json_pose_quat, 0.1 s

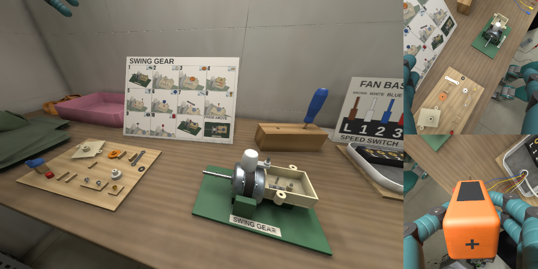R 334 -332 327, -1 0 -100, 67 -74 0, 36, tips 0 -26 145, 12 27 146, -12 26 147. L 431 257 366, 17 -66 -73, -94 -34 10, 126, tips 0 75 145, 12 -74 147, -12 -74 147. Base. Head 5 32. Camera 197 8 287, 84 8 -53, 9 -100 0
{"right": {"position": [0.334, -0.332, 0.327], "rotation": [0.001, 0.933, 0.360, -0.004], "gripper": 0.036, "thumb": [0.000, -0.026, 0.145], "index": [0.012, 0.027, 0.146], "middle": [-0.012, 0.026, 0.147]}, "left": {"position": [0.431, 0.257, 0.366], "rotation": [0.246, 0.772, -0.518, 0.274], "gripper": 0.126, "thumb": [0.000, 0.075, 0.145], "index": [0.012, -0.074, 0.147], "middle": [-0.012, -0.074, 0.147]}, "base": [0.000, 0.000, 0.000], "head": [0.094, 0.560]}

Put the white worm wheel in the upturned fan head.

{"right": {"position": [0.334, -0.332, 0.328], "gripper": 0.021, "thumb": [0.000, 0.004, 0.132], "index": [0.012, 0.002, 0.138], "middle": [-0.012, 0.002, 0.138]}, "left": {"position": [0.437, 0.276, 0.321], "rotation": [0.189, 0.853, -0.420, 0.247]}, "head": [0.092, 0.559]}
